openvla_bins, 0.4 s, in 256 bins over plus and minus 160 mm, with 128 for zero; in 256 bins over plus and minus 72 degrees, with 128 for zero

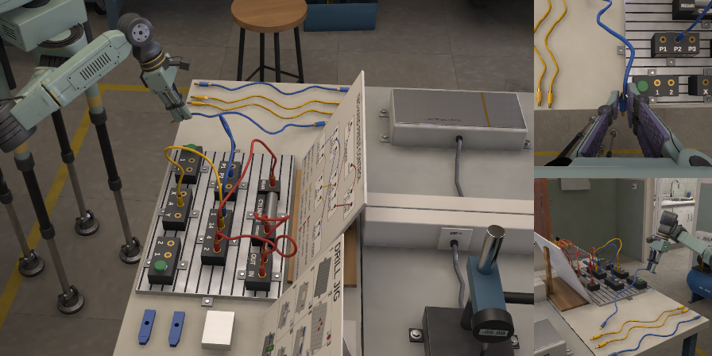R -213 -167 1753, 37 72 59, -10 66 -74, 12. Base. Camera 1199, -2 -73 -68

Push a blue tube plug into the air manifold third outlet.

144 183 58 124 165 85 0 128 128 128
